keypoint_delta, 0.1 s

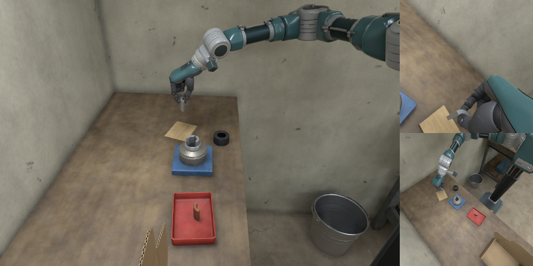R -60 466 834, -5 100 5, -100 -5 -4, 0, tips 15 37 124, 16 56 125, 7 44 64, -10 42 57, -22 42 52. Base. Camera 1486, 0 59 81, 100 -1 0

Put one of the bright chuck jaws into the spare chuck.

R507499481492499506493498498t501508498i501492497m500501499r500501499l500500499 B500500500
